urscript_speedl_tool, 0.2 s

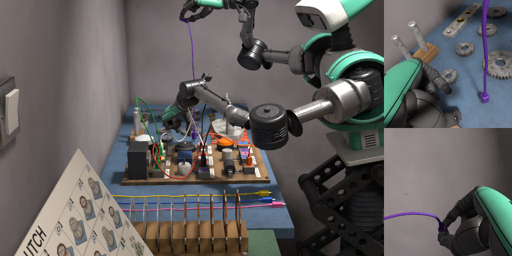R -25 188 1856, -70 61 38, -71 -57 -41, 1, tips 14 35 124, 16 58 124, 7 45 62, -10 43 56, -22 42 51. L -39 542 1746, 21 92 32, 81 2 -58, 16, tips 15 -24 125, 15 -68 125, 6 -43 74, -10 -40 66, -21 -39 60. Base. Camera 591, 0 29 96, 100 2 0

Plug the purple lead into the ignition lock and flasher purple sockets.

speedl(in_tool([0.000, 0.000, 0.000, 0.00, 0.00, 0.00]), a=5) # right
rq_move(255) # right
set_thumb([0.000, 0.000, 0.000]) # right
set_index([0.000, 0.000, 0.000]) # right
set_middle([0.000, 0.000, 0.000]) # right
set_ring([0.000, 0.000, 0.000]) # right
set_little([0.000, 0.000, 0.000]) # right
speedl(in_tool([0.060, 0.023, 0.082, 0.19, -0.01, -0.33]), a=5) # left
rq_move(211) # left
set_thumb([0.000, 0.000, 0.000]) # left
set_index([0.000, 0.000, 0.000]) # left
set_middle([0.000, 0.000, 0.000]) # left
set_ring([0.000, 0.000, 0.000]) # left
set_little([0.000, 0.000, 0.000]) # left
set_base([0.000, 0.000, 0.00])
